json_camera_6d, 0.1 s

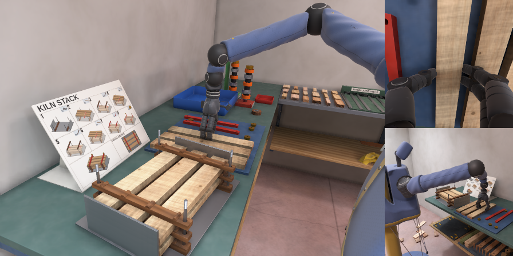R 80 29 1183, -5 93 38, -36 34 -87, 52, tips 0 -38 176, 15 37 178, -15 37 178. Base. Camera 1372, 5 -92 -39
{"arm": {"position": [0.080, 0.029, 1.183], "rotation": [0.933, 0.175, -0.314, -0.356, 0.336, -0.872], "gripper": 0.052, "thumb": [0.000, -0.038, 0.176], "index": [0.015, 0.037, 0.178], "middle": [-0.015, 0.037, 0.178]}, "base": [0.000, 0.000, 0.000]}

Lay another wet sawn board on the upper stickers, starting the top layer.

{"arm": {"position": [0.079, 0.025, 1.181], "rotation": [0.933, 0.175, -0.314, -0.356, 0.339, -0.871], "gripper": 0.037, "thumb": [0.000, -0.014, 0.169], "index": [0.015, 0.019, 0.174], "middle": [-0.015, 0.019, 0.174]}, "base": [0.000, 0.000, 0.000]}
